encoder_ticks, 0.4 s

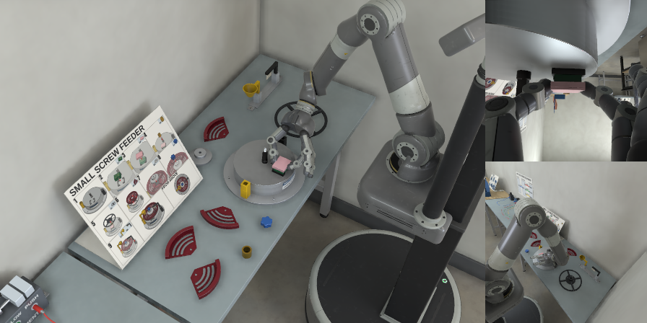R joints 9 25 -3 131 40 74 96, 428 139 89, -6 79 -61, -100 -6 2, 36, tips 0 -30 175, 30 94 176, 0 29 178, -30 95 176. Torso joints 684. Base. Camera -130 1231 1415, 37 -56 -74, -84 -55 0
2147,2337,2009,3543,2503,2894,3136,36,0,-30,175,30,94,176,0,29,178,-30,95,176,684,0,0,2048

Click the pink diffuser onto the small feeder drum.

2147,2341,2009,3543,2506,2891,3132,21,0,-7,167,30,94,176,0,-8,163,-30,95,176,684,0,0,2048
